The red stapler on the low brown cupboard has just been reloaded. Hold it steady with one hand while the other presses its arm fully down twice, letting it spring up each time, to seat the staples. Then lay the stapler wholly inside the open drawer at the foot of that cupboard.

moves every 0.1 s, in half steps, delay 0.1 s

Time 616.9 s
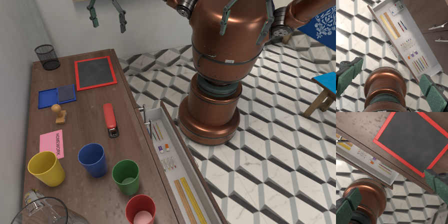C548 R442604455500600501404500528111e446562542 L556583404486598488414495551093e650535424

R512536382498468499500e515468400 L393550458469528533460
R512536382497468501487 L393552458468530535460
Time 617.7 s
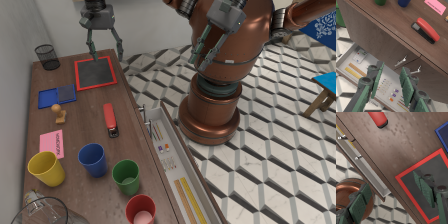C548 R445614420500600501400500495078e453557508 L524598392450580469436490576025e644543415

R510544381497470501500e539520383 L389558456468530535500
R510548385499470502500 L386560456468530535500
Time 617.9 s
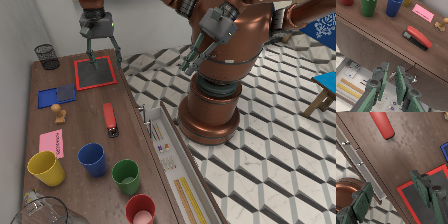C548 R446619408501600501401501484070e455559499 L513604387438571466445492583003e641547413

R511552388499472502500 L385566455468530535500
R511558391499474502500 L383574454471528534500
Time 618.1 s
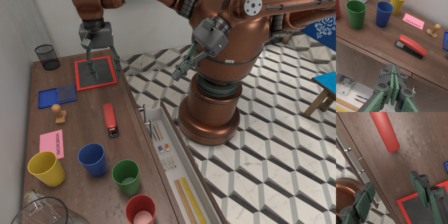C548 R447622401500600501402501478070e459561489 L506607385431564466451494587000e637550410

R509560403497480501500 L391576457473526530500
R507556418497484501500 L407570464479520525500e430548477
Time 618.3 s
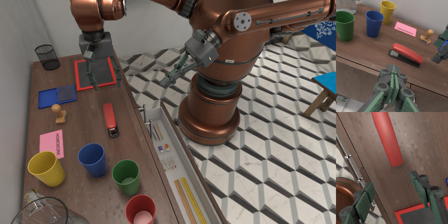C548 R447628391500600501404501471070e463565480 L495615380422554467459497591000e632556406

R504540446497490501500 L434550477484514519500
R504520470 L462526489
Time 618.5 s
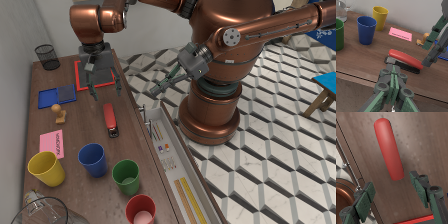C548 R448631387501600501405501468070e465569475 L490619378419548468463499593000e627559405

L484510495495504504500
hold
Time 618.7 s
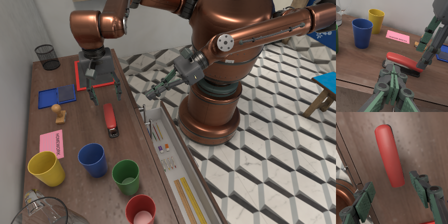C548 R448632386500600500405501468070e466570473 L489620378418547468464500593000e625560405

hold
hold
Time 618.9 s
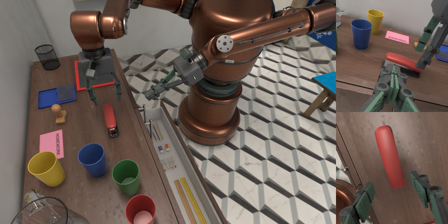C548 R448632386500600500405500468070e466570473 L489620378418547468464500593000e625560405

hold
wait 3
R501496503 L502496501
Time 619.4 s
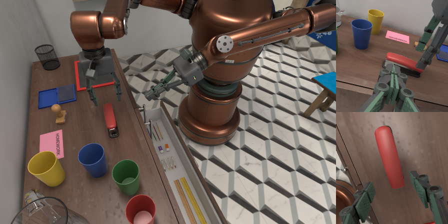C548 R448632386500600500405500468070e466570473 L489620378418547468464500593000e625560405

hold
hold
L500498500
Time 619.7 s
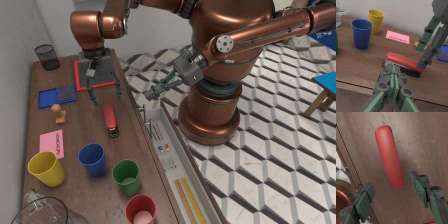C548 R448632386500600500405500468070e466570474 L489620378418547468464500593000e625560405

hold
hold
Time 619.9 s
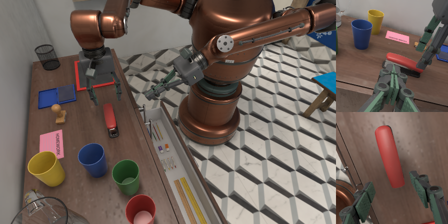C548 R448632386500600500405500468070e466570474 L489620378418547468464500593000e625560405

R497514501500500500495 L479506492
R493534500e494508499 L455514485
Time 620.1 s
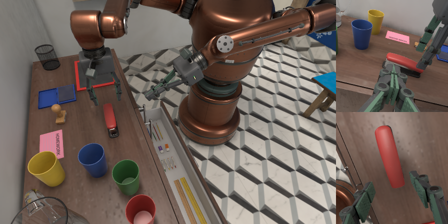C548 R448632386500600500405500468068e466570474 L488620377418547468464500593000e625560405

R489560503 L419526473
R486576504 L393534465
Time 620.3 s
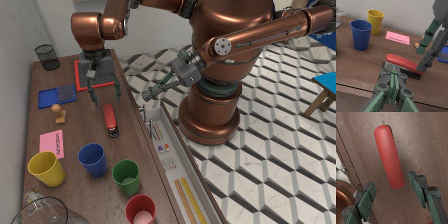C548 R447637386500600500405500468065e465571474 L481622375418548468464500593000e620563404

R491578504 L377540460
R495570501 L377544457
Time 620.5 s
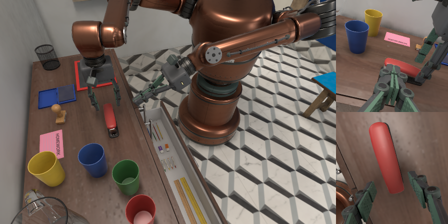C548 R446642386500600500405500468065e464573474 L474624373418548468464500593000e611570403

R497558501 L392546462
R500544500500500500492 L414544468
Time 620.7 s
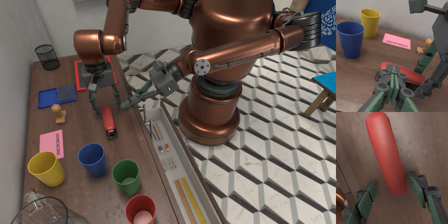C548 R446648386500600500405500468065e463576474 L463629369418548469464500593000e603579403

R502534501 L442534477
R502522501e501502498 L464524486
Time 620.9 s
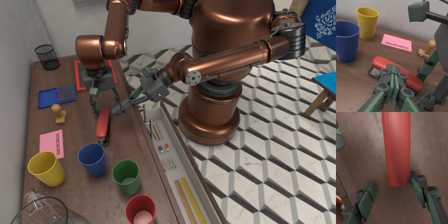C548 R446651386500600500405500468057e462577474 L458632367418548469464500593000e597586404

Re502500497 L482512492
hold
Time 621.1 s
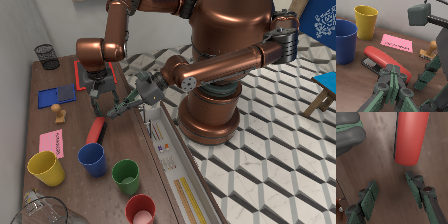C548 R446652386500600500405500468057e462577474 L457633367418548468464500593000e595589404

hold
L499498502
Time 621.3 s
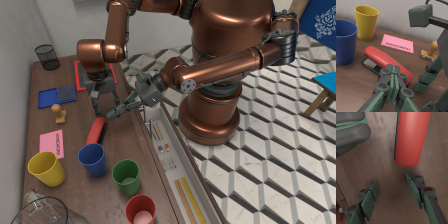C548 R446652386500600500405500468057e462577474 L456633366418547468464500593000e595589404

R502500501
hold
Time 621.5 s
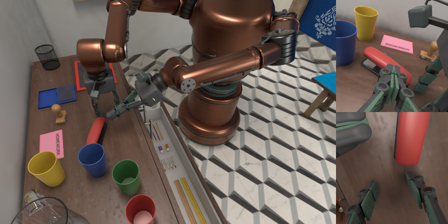C548 R446652386500600500405500468057e462577474 L456634366418547468464500593000e595589404

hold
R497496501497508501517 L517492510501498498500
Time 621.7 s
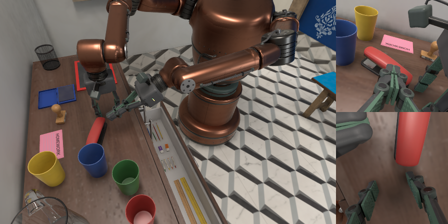C548 R446652386500600500405500468057e462577474 L456634366418547468464500593000e595589404

R493494500494516499500 L533486519503498495500
R486494501491528499500 L559476530504496489500
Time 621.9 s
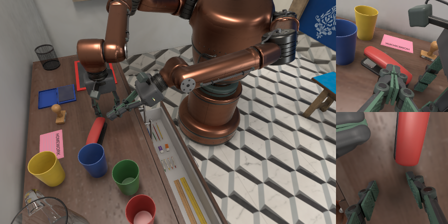C548 R445652386500600499404500471061e462577474 L458633367418548468463500593000e596586404

R481490500487538499500 L576468540507494483500
R478490494485544498500 L589466546508492482500
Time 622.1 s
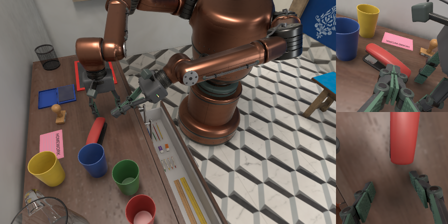C548 R444651386500600496402499479074e461576476 L463631370420551468462500593000e600580404

R477490484485544498500 L594466549509492480500e561404511
R482494457489534498500 L595466551509492480500
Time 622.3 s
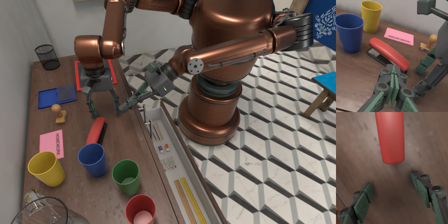C548 R442651385500600492400499492074e459576478 L470628374424556467460500592000e605572405

R487498427494522499492 L596464550510492478500
R495504414496512500500 L595464551510492478500
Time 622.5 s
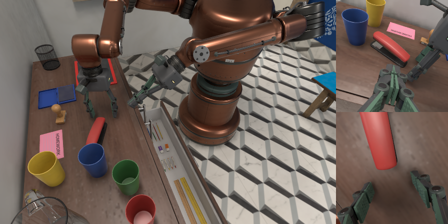C548 R441650381500599490400500500072e462577474 L478625378427560467458500591000e610565406

R498508417497504501486 L593468548510494478500
R501508440 L581470543508494482500
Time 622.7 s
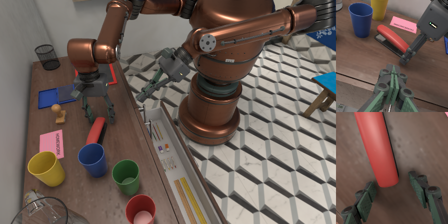C548 R440651372500599489400500502058e468582466 L487622382433566467456500590000e615560407

R499506462 L566474537507496483500
R501504479 L544484524
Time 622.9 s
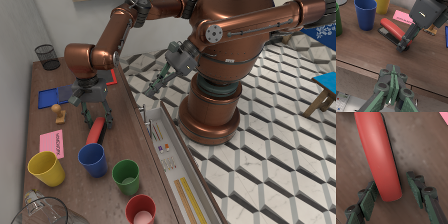C548 R440651369500599489400500502058e473586461 L492620385436569467455500589000e619557408

hold
L509498505
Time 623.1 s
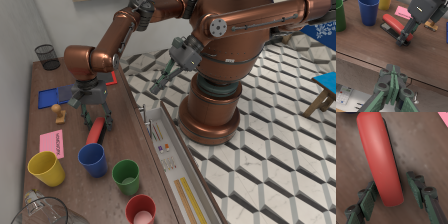C548 R440652369500599489400500502058e475587459 L494620386437571468454500589000e621556408

hold
hold
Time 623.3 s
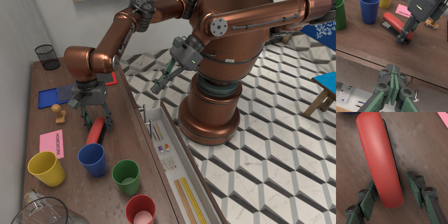C548 R440652369500599489400500502058e475587459 L494620386437571468454500589000e621556408

hold
R499498502500500500460
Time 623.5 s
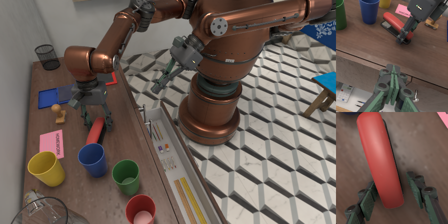C548 R440652369500599489400500501058e475587459 L494620386437571468454500589000e621555408

R499498502500500500460
R501498503500500500460
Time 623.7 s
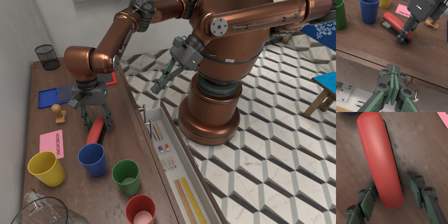C548 R440652369500599489400500501052e475587459 L494620386437571468454500589000e621556408

R502498501500500500460
R502498501500500500460
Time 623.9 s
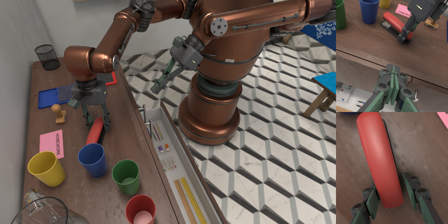C548 R441652369500599489400500501038e475587459 L494620386437571468454500589000e621556408

R500500500500502500462
R500498500
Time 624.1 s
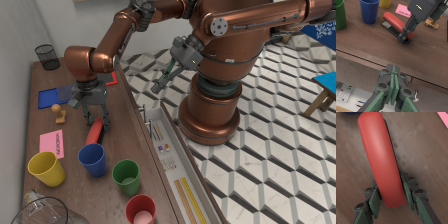C548 R440652369500599489400500502038e475587459 L494620386437571468454500589000e621556408

hold
R500498500500500500500
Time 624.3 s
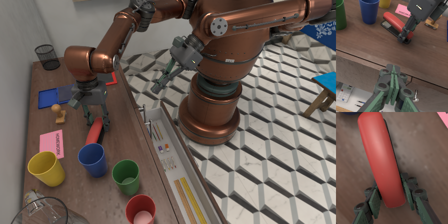C548 R440652369500599489400500502037e475587459 L494620386437571468454500589000e621556408

hold
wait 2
R502486501
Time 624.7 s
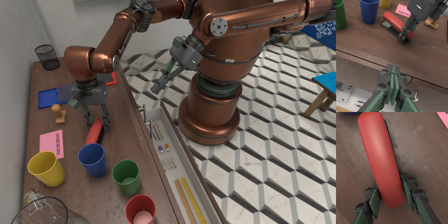C548 R440652369500599489400500502037e475587459 L494620386437571468454500589000e621556408

R501474503
R506462510500494500500
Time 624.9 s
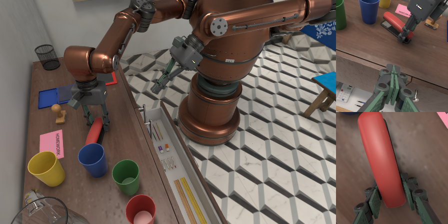C548 R440650369500599489400500502037e476587459 L494620386437571468454500589000e621556408

R511458521500486500500e473454533
R520468537500474500500 Le501494505
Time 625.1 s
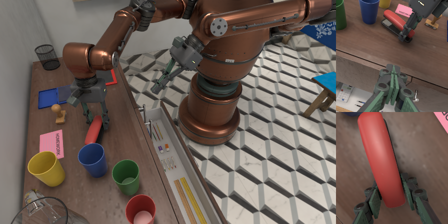C548 R441648370500599489400500500037e474584460 L494620386437571468454500589000e621556408

R529480554498462499500 L497500501
R535492567498454499500 L480504491
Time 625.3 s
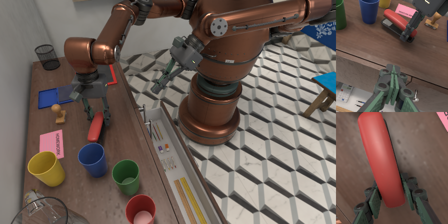C548 R443646373500599489400499491037e469579466 L494620386437571468454500589000e621555408

R540496574499450497500 L458510480
R541504576499450497500 L428522464
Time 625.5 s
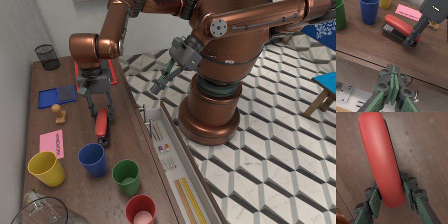C548 R445645379502599489403499478037e463575474 L491620385437571468455500589000e618556408

R540514570501452498500 L407532450
R533520559501458498500 L392538443
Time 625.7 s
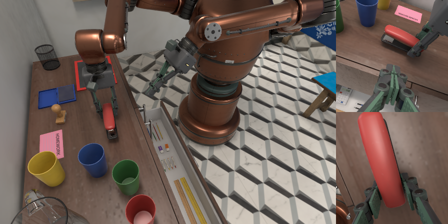C548 R449646384503599489406499465037e458574480 L485622381437571468455500589000e612561407

R525524545501468498500e473496538 L389542444
R516526528e485500521 L404544450
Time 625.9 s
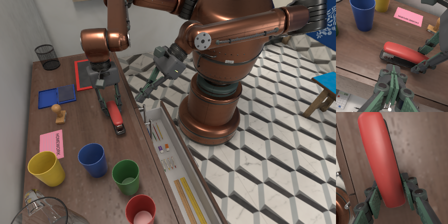C548 R451648388505599490411500455037e456574484 L476626377438572469455500589000e603567407

R509524512 L424544460
L449536472
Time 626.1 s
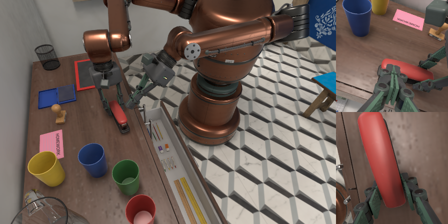C548 R452651390505599490412500452037e455574485 L468630373438572469455500589000e596574408

R502506501 L469526482
L484512491
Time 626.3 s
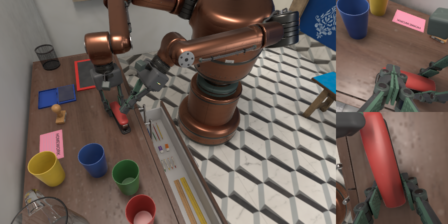C548 R452652390506599490412500452037e455574485 L466632371438571468454500589000e592577409

hold
hold
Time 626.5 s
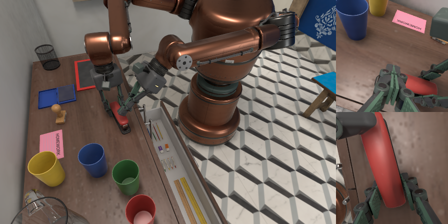C548 R452652390506599490412500452037e455574485 L465633371437571468454500589000e591578409

hold
hold
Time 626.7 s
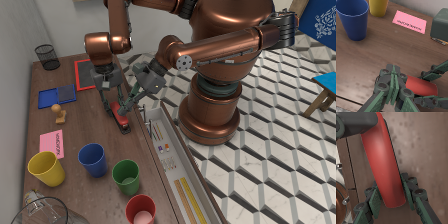C548 R452652390506599490412500452037e455574485 L465633371437571468454500589000e591578409

L499524502
L499548502
L501574503
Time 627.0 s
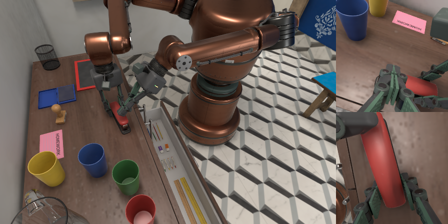C548 R452652390505599490412500452037e455574485 L464635371437571468454500589000e591579409

L502580501
L502574501
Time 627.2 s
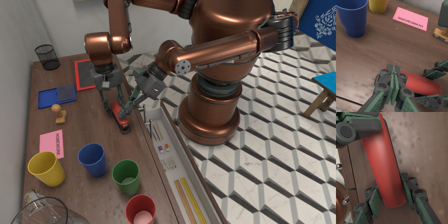C548 R452652390505599490412500452037e455574485 L465639371436570467454500589000e591581408

R500498500 L501582503
L500570504
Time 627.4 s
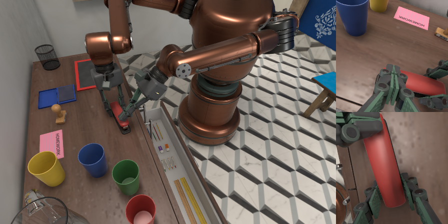C548 R452652390505599490412500453037e455574485 L465641370435569467454500589000e592582408

L499564506
R500498500500498500500
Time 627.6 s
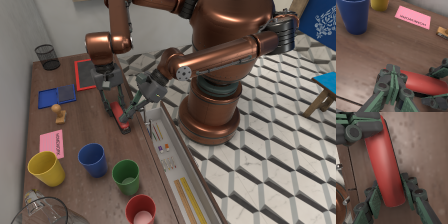C548 R452652390505599490412500453037e455574485 L465642370435568466454500589000e592582407

hold
hold
hold
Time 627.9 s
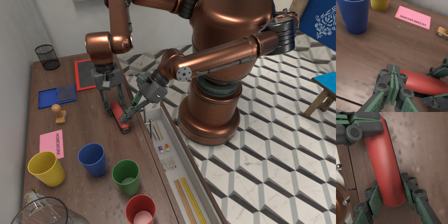C548 R452652390505599490412500453037e455574485 L465642370435568466454500589000e592582407

L499524506
L497490505
L497464505
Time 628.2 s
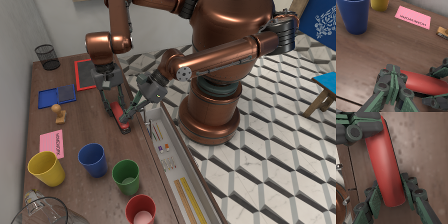C548 R452652390505599490412500453037e455574485 L465640370435568467454500589000e592582407

L498454503
R497498501 L499458502e496476511
